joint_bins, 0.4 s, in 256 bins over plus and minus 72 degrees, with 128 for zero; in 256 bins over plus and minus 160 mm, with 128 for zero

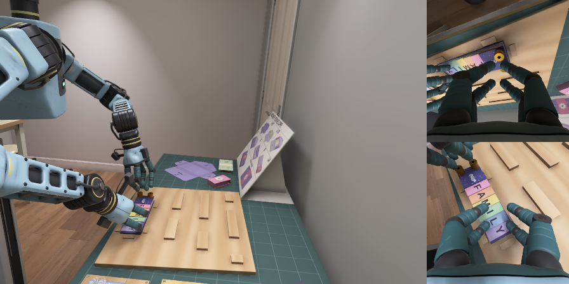R joints -60 63 -4 130 0 -12 125, 278 -217 45, 57 45 -69, 58 -81 -5, 29, tips 19 -22 131, 19 23 131, -19 23 131, -19 -22 131. L joints 55 11 -94 105 -140 77 140, 330 -95 79, 21 -23 -95, 74 67 0, 7, tips 19 11 131, 19 -12 131, -19 -12 131, -19 11 131. Torso joints 783. Base. Camera 152 -887 481, 45 84 -29, 89 -45 7

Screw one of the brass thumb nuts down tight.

128 128 128 128 128 128 128 66 128 128 128 128 128 128 128 128 128 128 128 128 127 129 126 125 128 122 121 15 128 128 128 128 128 128 128 128 128 128 128 128 128 128 128 128
